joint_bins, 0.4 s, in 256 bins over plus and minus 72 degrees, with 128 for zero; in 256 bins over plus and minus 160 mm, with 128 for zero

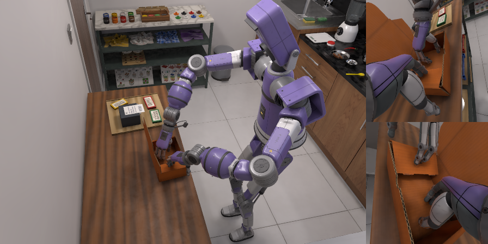R joints 91 21 -122 71 93 -19 0, 520 -40 859, -4 -4 -100, 63 78 -6, 41, tips 15 20 124, 21 75 125, 4 75 125, -13 75 121. L joints 72 46 -86 94 73 -38 -6, 473 109 912, 0 -1 -100, -59 81 -1, 85, tips 15 3 124, 21 -97 125, 5 -98 125, -12 -97 122. Torso joints 526. Base. Camera 668 978 2030, -17 -72 -67, -98 20 2

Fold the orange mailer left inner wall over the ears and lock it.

128 128 128 128 128 128 128 111 128 128 128 128 128 128 128 128 128 128 128 128 129 124 129 116 153 124 91 158 128 117 128 128 139 128 129 137 128 128 137 128 128 128 128 128
